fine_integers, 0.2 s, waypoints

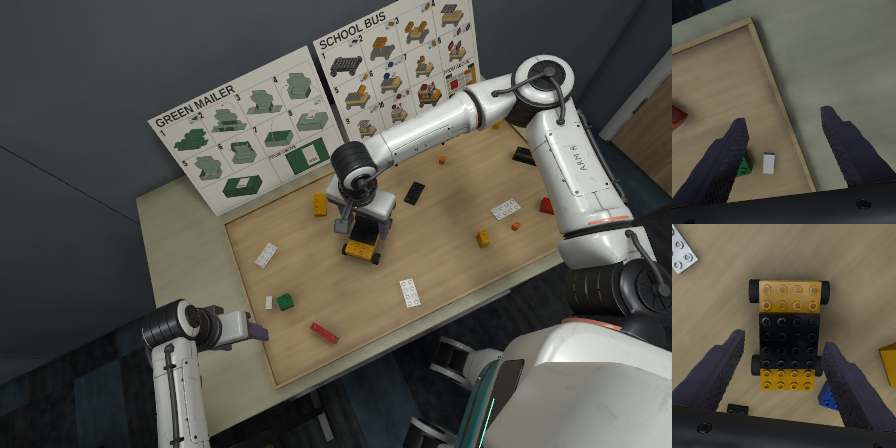R 453 -278 93, 1 0 -100, 100 -4 1, 78. L 588 61 94, 0 0 -100, 78 63 0, 73. Base. Camera 270 -27 811, 32 -29 -90, -88 -43 -17
45321,-27825,9307,22565,21769,61,7762,58756,6091,9353,13533,28337,15,7332,0,0,0

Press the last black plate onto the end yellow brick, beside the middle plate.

44770,-29476,9575,24252,19943,33,7762,58743,6110,9352,13531,28338,19,7332,-2,-2,3
